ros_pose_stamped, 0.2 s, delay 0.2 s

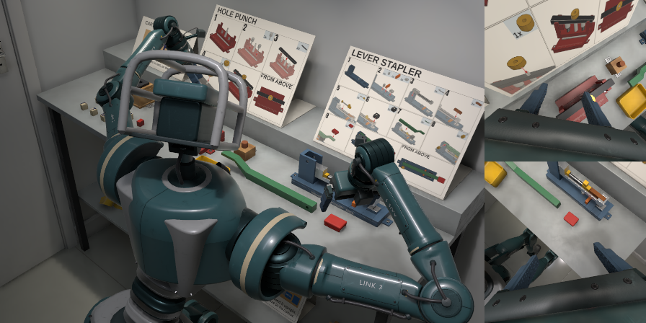R 319 -223 186, 26 33 -91, 80 -59 1, 105. L 544 494 172, 32 -32 -89, -71 -70 0, 66. Base. Camera -553 -663 966, 61 54 -58, 66 -75 1
right_pose: {position: {x: 0.3185, y: -0.2226, z: 0.1856}, orientation: {x: -0.871, y: -0.441, z: -0.195, w: 0.091}}
right_gripper: {position: 0.1051}
left_pose: {position: {x: 0.5441, y: 0.4937, z: 0.1719}, orientation: {x: 0.897, y: -0.376, z: 0.213, w: 0.089}}
left_gripper: {position: 0.0664}
base: {forward: 0.0000, left: 0.0000, turn_left: 0.000}

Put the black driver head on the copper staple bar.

right_pose: {position: {x: 0.3183, y: -0.2214, z: 0.1863}, orientation: {x: -0.871, y: -0.442, z: -0.194, w: 0.090}}
left_pose: {position: {x: 0.5440, y: 0.4949, z: 0.1712}, orientation: {x: 0.897, y: -0.376, z: 0.214, w: 0.089}}
base: {forward: -0.0013, left: 0.0436, turn_left: -0.002}
